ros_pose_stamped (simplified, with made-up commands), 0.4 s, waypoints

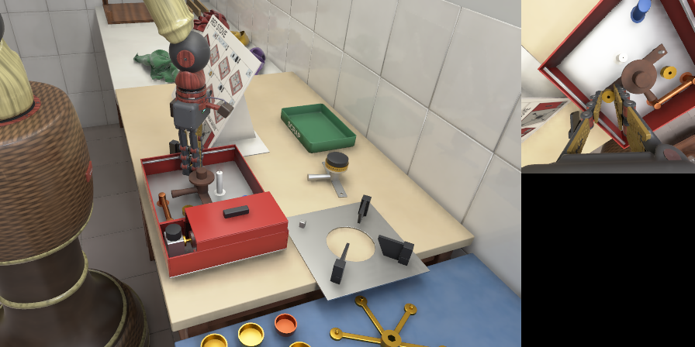R 471 -91 56, 0 0 -100, -43 -90 0, 24. Base. Camera 474 -925 632, 15 80 -58, 99 -15 5
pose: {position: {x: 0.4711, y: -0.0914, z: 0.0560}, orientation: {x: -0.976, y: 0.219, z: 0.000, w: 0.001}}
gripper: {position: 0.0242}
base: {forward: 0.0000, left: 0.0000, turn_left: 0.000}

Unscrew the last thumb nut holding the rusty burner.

pose: {position: {x: 0.4713, y: -0.0921, z: 0.0556}, orientation: {x: -0.975, y: 0.220, z: 0.000, w: 0.000}}
gripper: {position: 0.0392}
